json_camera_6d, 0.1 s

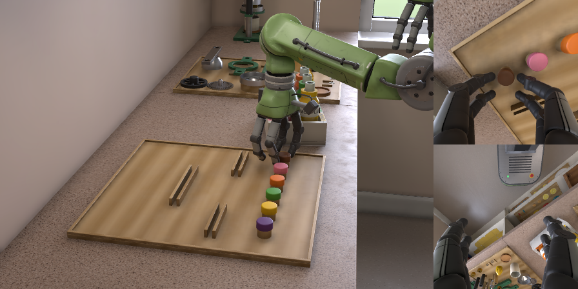R 480 -244 1482, 0 92 40, -76 26 -60, 126, tips 18 -74 147, 18 74 147, -18 74 147, -18 -74 147. L 128 18 1345, 0 91 40, -67 30 -68, 36, tips 18 26 146, 18 -26 146, -18 -26 147, -18 26 147. Base. Camera 591, 0 -92 -40
{"right": {"position": [0.480, -0.244, 1.482], "rotation": [0.650, 0.304, -0.696, -0.760, 0.260, -0.596], "gripper": 0.126, "thumb": [0.018, -0.074, 0.147], "index": [0.018, 0.074, 0.147], "middle": [-0.018, 0.074, 0.147], "ring": [-0.018, -0.074, 0.147]}, "left": {"position": [0.128, 0.018, 1.345], "rotation": [0.745, 0.268, -0.611, -0.667, 0.303, -0.681], "gripper": 0.036, "thumb": [0.018, 0.026, 0.146], "index": [0.018, -0.026, 0.146], "middle": [-0.018, -0.026, 0.147], "ring": [-0.018, 0.026, 0.147]}, "base": [0.000, 0.000, 0.000]}

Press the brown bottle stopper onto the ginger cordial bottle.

{"right": {"position": [0.480, -0.244, 1.482], "rotation": [0.650, 0.305, -0.696, -0.760, 0.260, -0.596], "gripper": 0.126, "thumb": [0.018, -0.074, 0.147], "index": [0.018, 0.074, 0.147], "middle": [-0.018, 0.074, 0.147], "ring": [-0.018, -0.074, 0.147]}, "left": {"position": [0.128, 0.018, 1.345], "rotation": [0.745, 0.268, -0.611, -0.667, 0.303, -0.681], "gripper": 0.023, "thumb": [0.018, 0.018, 0.146], "index": [0.018, -0.018, 0.146], "middle": [-0.018, -0.017, 0.147], "ring": [-0.018, 0.018, 0.147]}, "base": [0.000, 0.000, 0.000]}
